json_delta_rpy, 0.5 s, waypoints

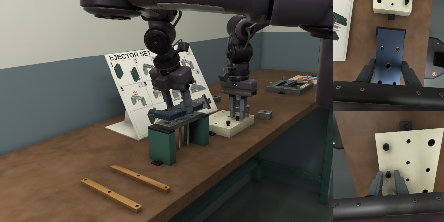R 463 -259 51, 0 1 -100, 100 1 0, 24. L 509 -4 133, 0 -33 -94, -100 0 0, 56. Base. Camera -15 655 375, 63 -72 -29, -76 -65 -4

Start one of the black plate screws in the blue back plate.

{"right": {"position": {"x": -0.3, "y": 0.1, "z": 0.1}, "rotation": {"roll": 0.0, "pitch": 0.1, "yaw": -0.2}}, "left": {"position": {"x": -1.2, "y": 1.6, "z": -4.2}, "rotation": {"roll": -0.1, "pitch": 0.0, "yaw": 0.0}, "grip": 0.42}, "base": {"forward": 0.0, "left": -0.1, "turn_left": 0.0}}
